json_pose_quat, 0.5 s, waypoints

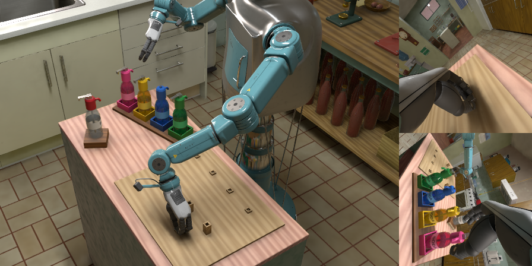R 437 -172 1110, 47 2 -88, 34 92 20, 67, tips 15 6 124, 21 88 126, 4 87 126. L 499 538 903, 0 0 -100, 39 -92 0, 13, tips 15 -30 124, 24 -59 126, 6 -57 125. Base. Camera 734 1502 2098, -23 -74 -63, -96 30 0
{"right": {"position": [0.437, -0.172, 1.110], "rotation": [0.234, 0.191, 0.952, 0.057], "gripper": 0.067, "thumb": [0.015, 0.006, 0.124], "index": [0.021, 0.088, 0.126], "middle": [0.004, 0.087, 0.126]}, "left": {"position": [0.499, 0.538, 0.903], "rotation": [0.001, -0.980, -0.198, 0.001], "gripper": 0.013, "thumb": [0.015, -0.030, 0.124], "index": [0.024, -0.059, 0.126], "middle": [0.006, -0.057, 0.125]}, "base": [0.000, 0.000, 0.000]}

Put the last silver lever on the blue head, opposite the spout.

{"left": {"position": [0.499, 0.531, 0.935], "rotation": [0.001, -0.990, -0.142, 0.001], "gripper": 0.000, "thumb": [0.016, -0.041, 0.123], "index": [0.023, -0.053, 0.125], "middle": [0.006, -0.055, 0.124]}}
